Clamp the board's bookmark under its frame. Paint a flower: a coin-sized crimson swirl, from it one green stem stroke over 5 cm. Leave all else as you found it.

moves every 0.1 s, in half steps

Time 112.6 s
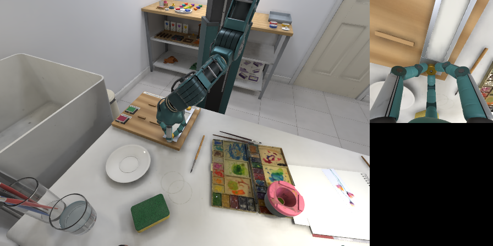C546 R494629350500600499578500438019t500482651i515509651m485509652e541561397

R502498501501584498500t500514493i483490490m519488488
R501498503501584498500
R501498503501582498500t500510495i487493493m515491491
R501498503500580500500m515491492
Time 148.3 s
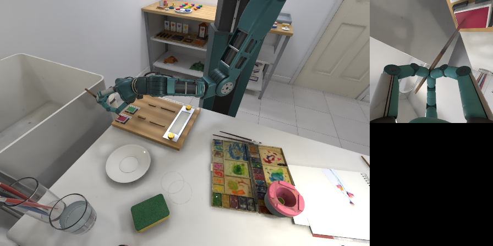C546 R427609367413544477526500403002t500485636i506503636m494503637e540595392

R504500486
R513500486
R518500490
R519502497
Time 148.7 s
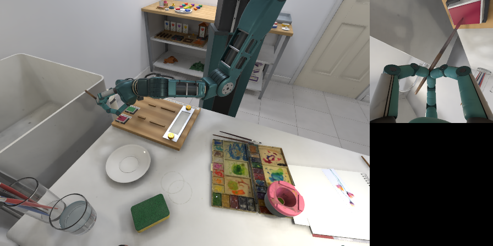C546 R429609365413544477526500403002t500485636i506503636m494503637e541595391

R516502503
R507502510
R496502514
R487502514
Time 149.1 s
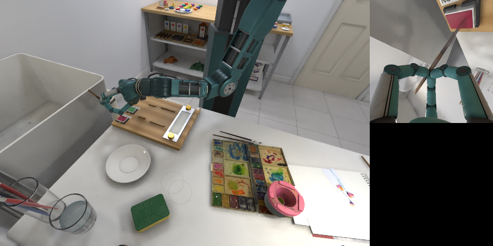C546 R430609366413544477526500403002t500485636i506503636m494503637e543596392

R482500510
R487494505
R499486502500500500500
R530472502502498495500
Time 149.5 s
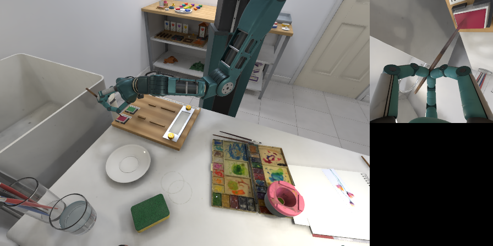C546 R428608368413544477526500403002t500485636i506503636m494503637e541595392

R560464503503498488500
R587470506506498483500
R603484509507498479500
R615498508506498476500
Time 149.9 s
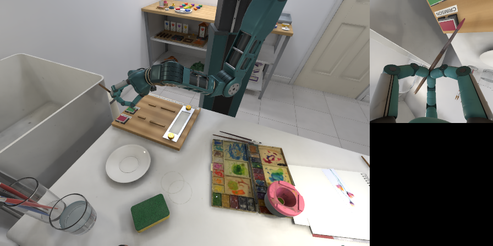C546 R444603369419554478527501404002t500485636i506503636m494503637e549598395

R619508508507498475500
R621516509507496475500
R622522511507496475500
R611530511506498476500
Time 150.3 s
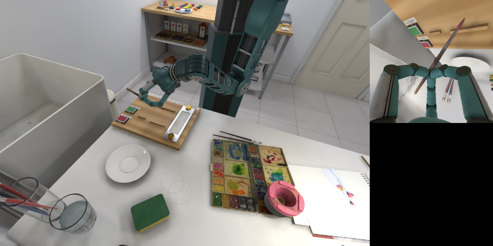C546 R470606371430568479529500404002t500485636i506503636m494503637e561600400

R594538510506498481500
R567546506505498485500
R545546503502498490500
R523532502
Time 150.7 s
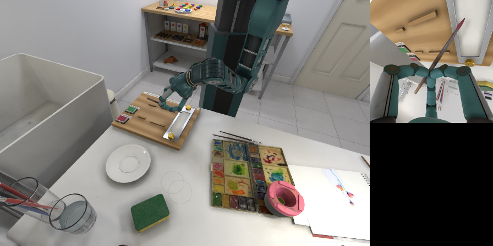C546 R485615372438576480530500405002t500485636i506503636m494503637e569600407

R508512501501500498500
hold
hold
R498508495
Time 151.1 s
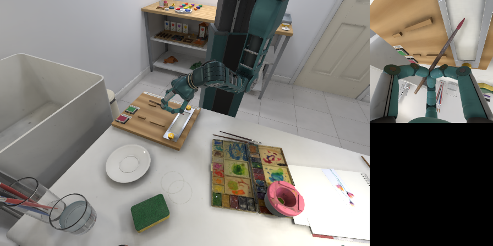C546 R486616372439576480530500405002t500485636i506503636m494503637e570600408

R499514493
R500514496
R498508499
R498504499
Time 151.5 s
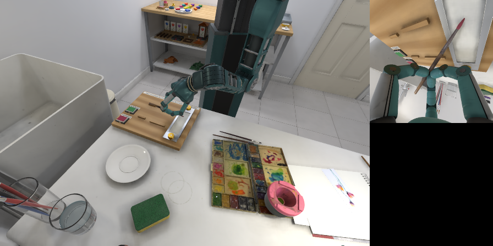C546 R486619371439576480530500405002t500485636i506503636m494503637e570600408

R498502499
R497500501
R497500503
R497500503
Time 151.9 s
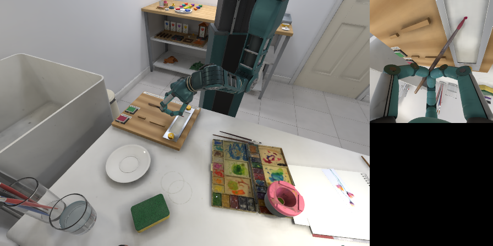C546 R485619371439576480530500405002t500485636i506503636m494503637e570600408

R498500504
R502500505
R505500504
R505500502
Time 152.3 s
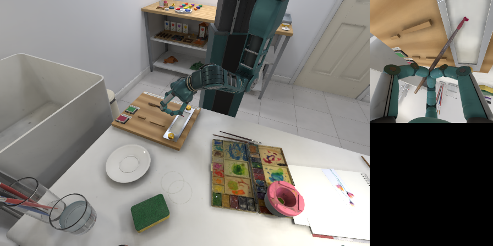C546 R486619372439576480530500405002t500485636i506503636m494503637e571600408

R506500501
R507500499
R506500496
R503500493
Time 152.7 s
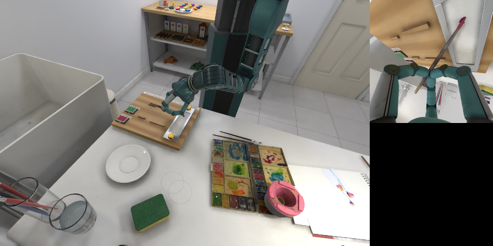C546 R487619372439576481530500405002t500485636i506503636m494503637e571600409

R501502492
R499502493
R495500491
R492500494
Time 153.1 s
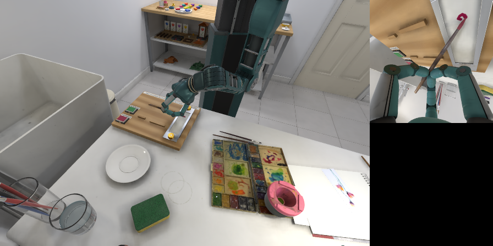C546 R487619370439576480530500405002t500485636i506503636m494503637e570600408

R491500496
R491500500
R489500504
R491500509
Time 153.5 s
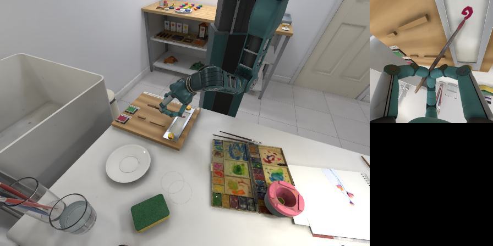C546 R485619370439577480530500405002t500485636i506503636m494503637e569600407

R493500510
R500500511
R503500512
R508500510
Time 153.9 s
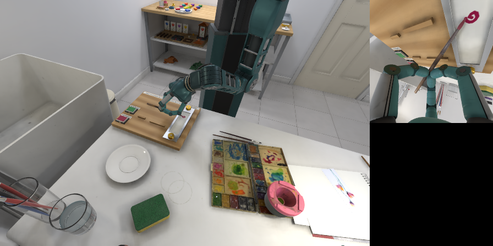C546 R484619372439577480530500405002t500485636i506503636m494503637e570600408

R512500508
R514500504
R513500499
R512500492
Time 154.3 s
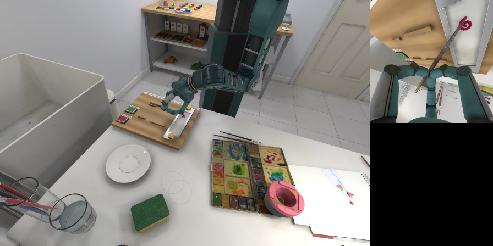C546 R487619373439576480530500405002t500485636i506503636m494503637e572600410

R510500487
R505500485
R498500484
R494500484
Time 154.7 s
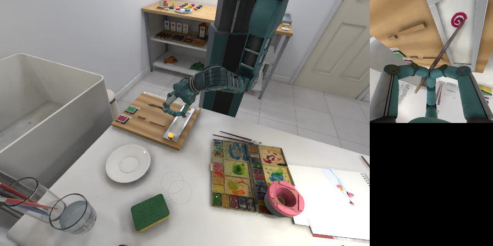C546 R488619370439576480530500405002t500485636i506503636m494503637e571600409

R489500486
R485502493
R483500499
R488500501
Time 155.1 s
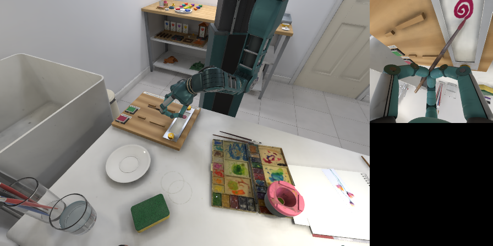C546 R485619369439576481530500405002t500485636i506503636m494503637e569600407

R496498500
R500490500
R500478496
R488460477496496505500
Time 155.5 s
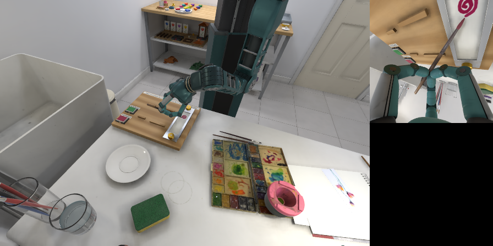C546 R485617369439577480530500405002t500485636i506503636m494503637e568600406

R475442454493490510500
R462434433490484513500
R455434416488482517500
R450436407485480519500
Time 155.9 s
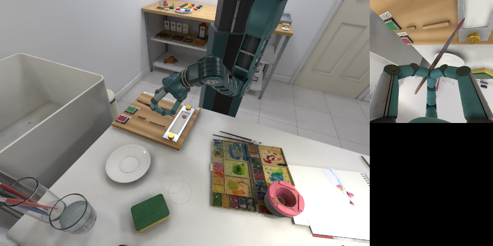C546 R477604356435569470539497408002t500485636i506503636m494503637e560600397

R448436402484478521500
R446442401483478523500
R446454401483476523500
R446468401483476523500
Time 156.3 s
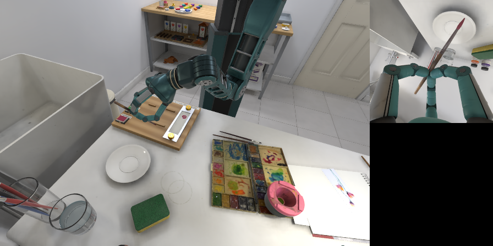C546 R466592334431554452554494416002t500485635i506503636m494503637e552597388

R444478400483476523500
R444486400483476523500
R445490403480476524500
R444492405480476524500
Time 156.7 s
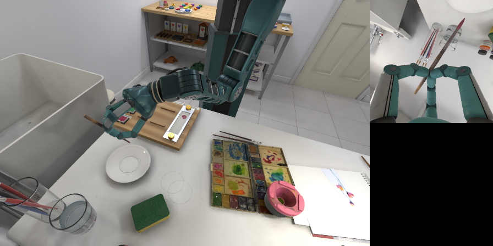C546 R454588313433536435569495427002t500485635i506503636m494503637e545594382

R444494406481476522500
R443492408483476523500
R447492414483478523500
R467496446489486515500
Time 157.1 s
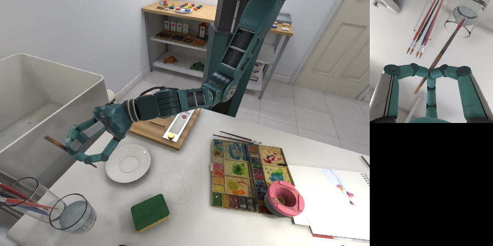C546 R442585293441517421580499440002t500485635i506503636m494503637e536588374

hold
R500502500
hold
hold
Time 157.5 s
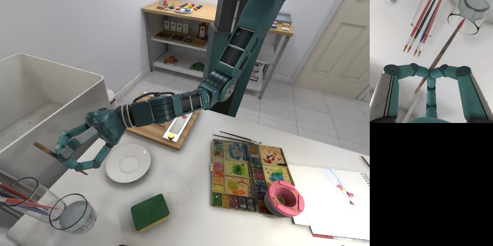C546 R441585291443514419582500442002t500485635i506503636m494503637e535587373

R495504454
R492508411
R493514400
R494528421
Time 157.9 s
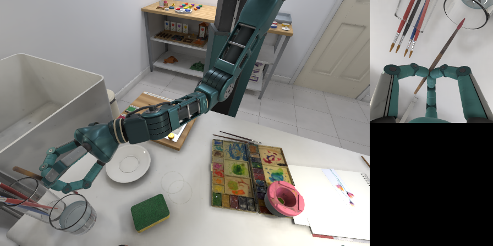C546 R440587277443514419582500442002t500485635i506503636m494503637e531580363

R498544455
R502558486
R503570503
R503568503
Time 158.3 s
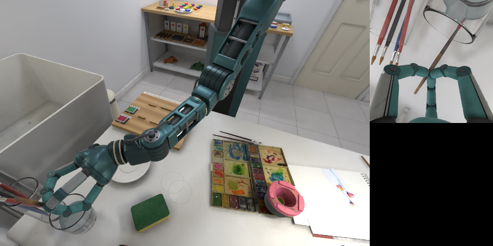C546 R439598271443514419582500442002t500485635i506503636m494503637e528573357

R508544497
R510516493
R497502503
R485500513
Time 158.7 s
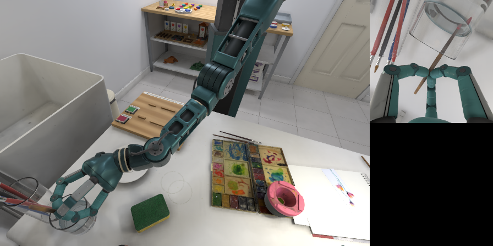C546 R440604271443514419582500442002t500485635i506503636m494503637e526571355

R495500506
R512500492
R504500495
R488498508
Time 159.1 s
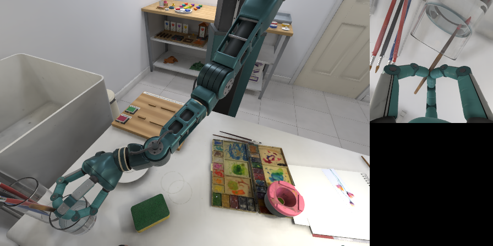C546 R440604271443514419582500442002t500485635i506503636m494503637e527571355

R496498505
R512500492
R506500496
R488500508
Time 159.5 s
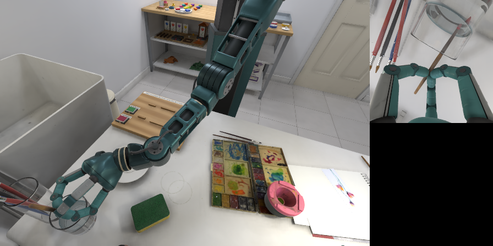C546 R440603271443514419582500442002t500485635i506503636m494503637e527571355

R497500503
R512500492
R505500498
R488500508
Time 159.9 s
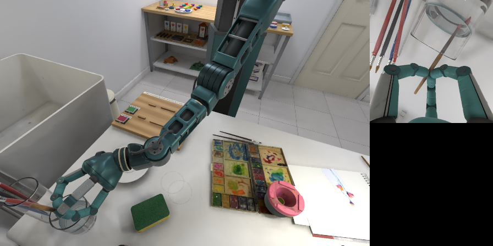C546 R440604271443514419582500442002t500485635i506503636m494503637e527571355

R495500502
R512500492
R505500498
R490500508
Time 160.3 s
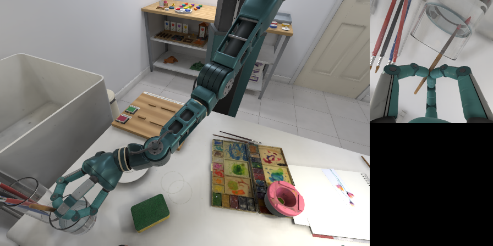C546 R440604271443514419582500442002t500485635i506503636m494503637e527571355

R495498502
R510500492
R503500497
R490500508
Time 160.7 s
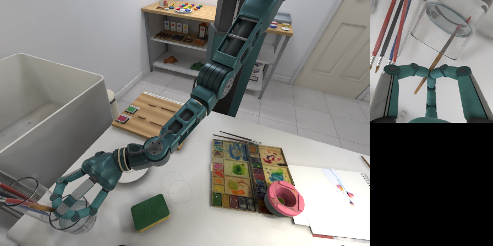C546 R440604271443514419582500442002t500485635i506503636m494503637e526571355

R497498503
R512500492
R505500498
R487500509
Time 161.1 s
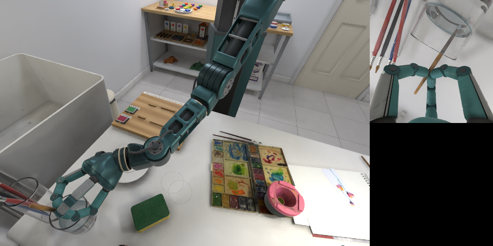C546 R440604271443514419582500442002t500485635i506503636m494503637e527571355

R490500508
R503496497
R506474492
R501448492
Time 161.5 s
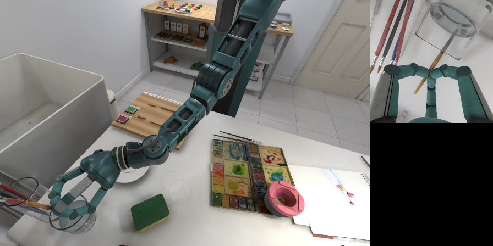C546 R439602272443514419581500442002t500485635i506503636m494503637e527572356

R501434494
R499436502
R496448533501508498500
R495466570504516495500
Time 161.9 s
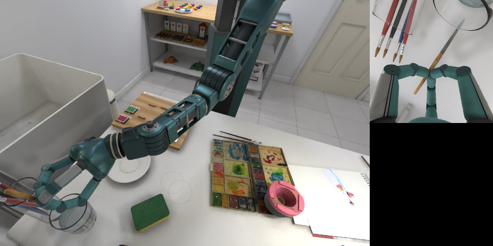C546 R439589273441514420580500440002t500485635i506503636m494503637e529576359

R496482601505522494500
R496488621505524494500
R494496629504526491500
R493500633504528491500
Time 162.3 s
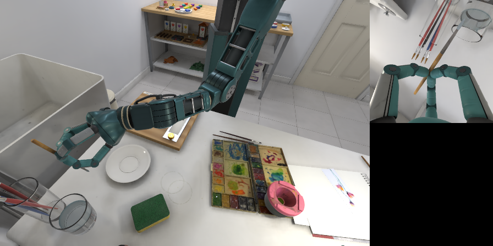C546 R438587297430521432569498428002t500485635i506503636m494503637e535586371

R493502633506530492500
R491502636506530492500
R491500636505530494500
R492502639505530494500
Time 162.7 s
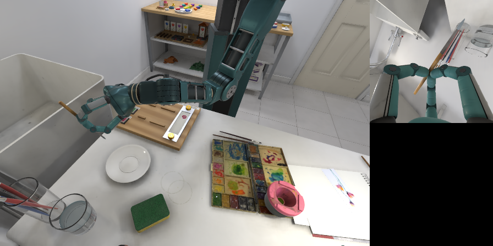C546 R436587326419528448553497415002t500485635i506503636m494503637e540592381

R493504637506530492500
R493508637506530492500
R492520635506530492500
R493532633506528492500
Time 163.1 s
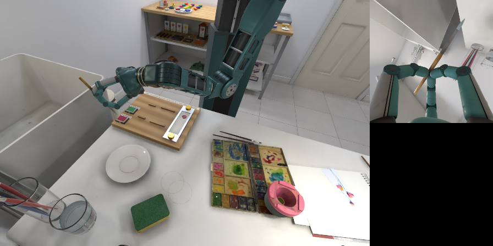C546 R435590355412535467534498406002t500485635i506503636m494503637e543595390

R494546620505526494500
R495558608505524494500
R496568586504518495500
R498566563503514497500
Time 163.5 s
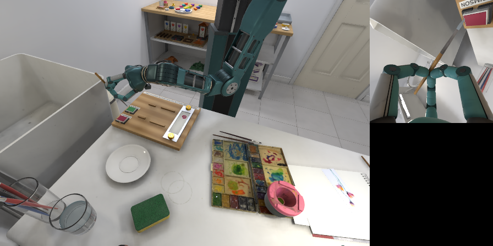C546 R434601378410540482519499402002t500485635i506503636m494503637e547597396

R500542535
R500516511501504498500
R500500500
hold
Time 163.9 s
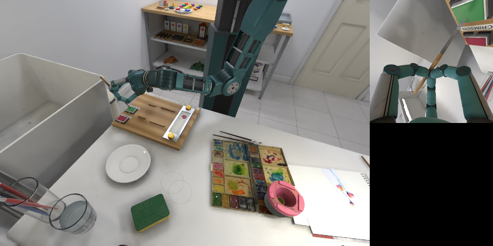C546 R434607382410541486515500401002t500485635i506503636m494503637e548598397

R501500498
R501506498
R500510500
R494508504
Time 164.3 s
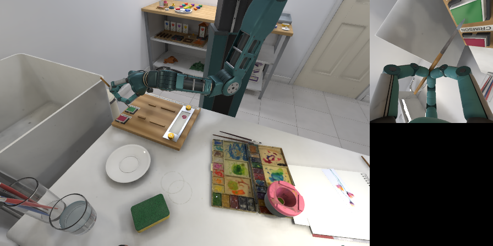C546 R434608382410541486515500401002t500485635i506503636m494503637e549598397

R487502505
R490500498
R502500490
R512500488
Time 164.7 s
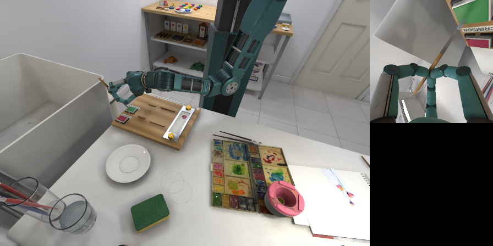C546 R433608382410541486515500401002t500485635i506503636m494503637e547598397

R519500491
R519500497
R515500505
R507500510
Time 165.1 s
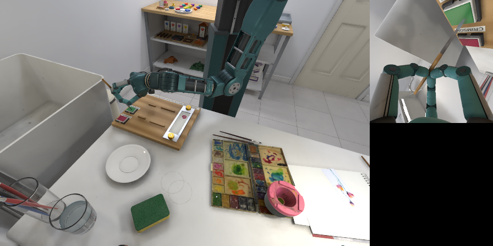C546 R436608381410541486515500401002t500485635i506503636m494503637e550598398

R497500512
R488500512
R482500510
R481500503
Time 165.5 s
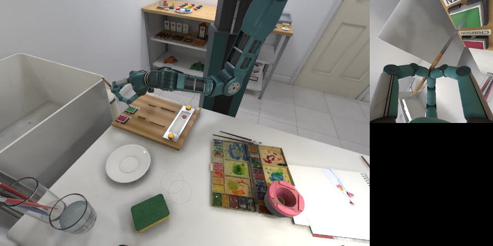C546 R434608383410541486515500401002t500485635i506503636m494503637e549598398

R485500495
R493500490
R503500488
R512500488
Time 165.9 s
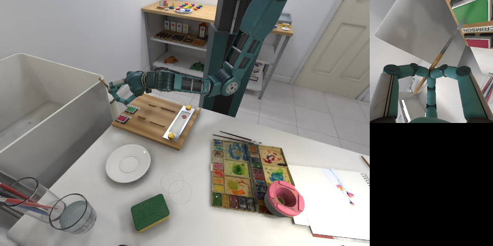C546 R433609382410541486515500401002t500485635i506503636m494503637e547598397

R518500490
R519500497
R515500505
R507500510
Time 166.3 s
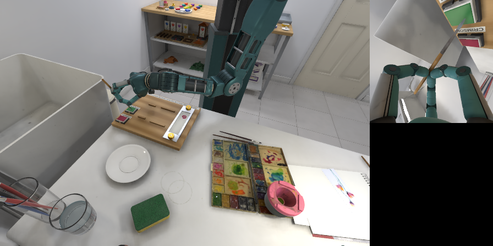C546 R436609381410541486515500401002t500485635i506503636m494503637e550598398

R499500513
R488500512
R482500510
R481500503
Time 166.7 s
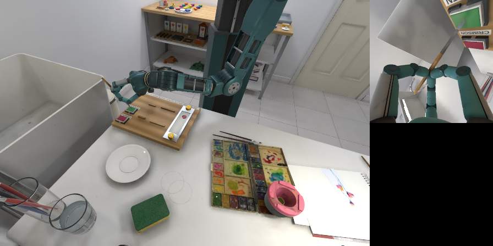C546 R434609383410541486515500401002t500485635i506503636m494503637e549598398

R485500495
R493500490
R503500488
R512500488
